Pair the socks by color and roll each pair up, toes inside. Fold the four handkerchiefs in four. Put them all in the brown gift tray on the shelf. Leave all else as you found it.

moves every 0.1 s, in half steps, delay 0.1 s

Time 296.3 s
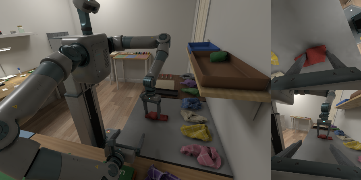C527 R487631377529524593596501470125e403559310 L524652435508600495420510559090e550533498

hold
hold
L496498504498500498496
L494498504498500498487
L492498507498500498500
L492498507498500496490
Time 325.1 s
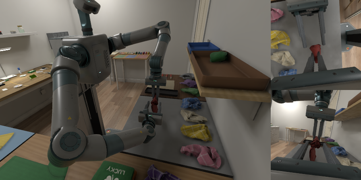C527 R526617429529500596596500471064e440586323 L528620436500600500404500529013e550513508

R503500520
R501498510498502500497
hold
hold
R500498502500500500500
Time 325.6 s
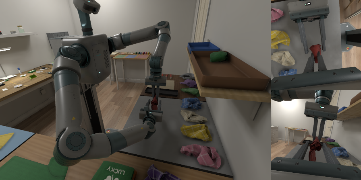C527 R527617432530500595595500470061e441586324 L528620436500600500404500529013e550513508

hold
hold
R498498502
hold
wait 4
R498498502500500500494
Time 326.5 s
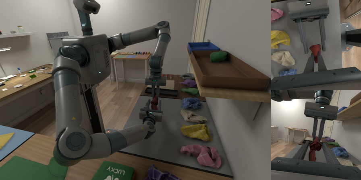C527 R527617432530500595595500470061e441586324 L528620436500600500404500529013e550513508

hold
hold
hold
R498498502500500500481
hold
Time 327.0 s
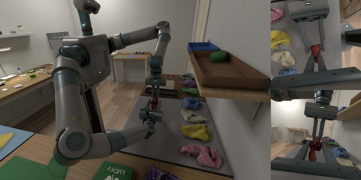C527 R527617432530500595595500470036e441586324 L528620436500600500404500529013e550513508

hold
hold
R500498502500500500490
R500500502500500500490
R500498502500500500490
R498498504
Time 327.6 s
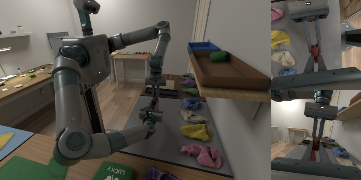C527 R527617432530500595595500470026e441586324 L528620436500600500404500529013e550513508

hold
hold
R498498502500500500492
R498498502500500500492
hold
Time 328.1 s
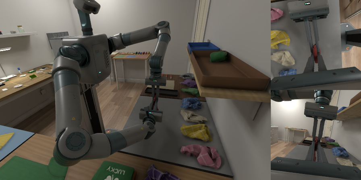C527 R527617432530500595595500470011e441586324 L528620436500600500404500529013e550513508

hold
hold
R498498504498500500508
hold
hold
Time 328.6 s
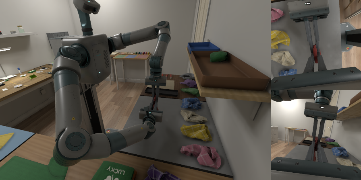C527 R527617432530500595595500470012e441586324 L528620436500600500404500529013e550513508

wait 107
L498498502500500500503
hold
L498498500500500500517
L498496502
L498490502500500500517
